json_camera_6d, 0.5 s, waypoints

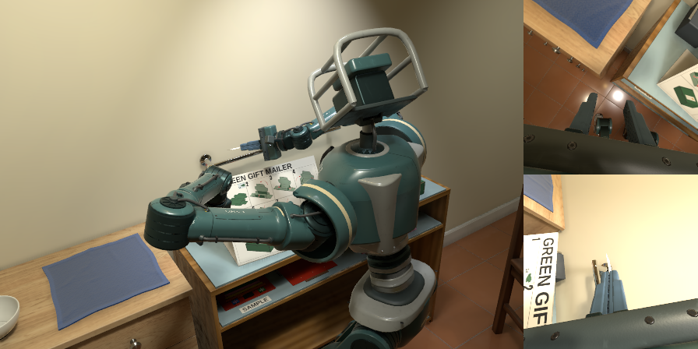R -59 -95 1590, -90 11 42, -20 -97 -17, 0. L -154 170 1279, -21 75 62, 60 -40 69, 40. Base. Camera 1765, -7 -89 -46
{"right": {"position": [-0.059, -0.095, 1.590], "rotation": [-0.389, 0.236, -0.891, -0.201, -0.965, -0.168], "gripper": 0.000}, "left": {"position": [-0.154, 0.170, 1.279], "rotation": [-0.768, -0.522, 0.370, 0.605, -0.402, 0.687], "gripper": 0.040}, "base": [0.000, 0.000, 0.000]}

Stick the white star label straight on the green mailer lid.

{"right": {"position": [-0.059, -0.095, 1.590], "rotation": [-0.389, 0.236, -0.891, -0.200, -0.965, -0.168], "gripper": 0.000}, "left": {"position": [-0.154, 0.170, 1.279], "rotation": [-0.768, -0.522, 0.370, 0.605, -0.403, 0.687], "gripper": 0.040}, "base": [-0.033, -0.068, -0.081]}
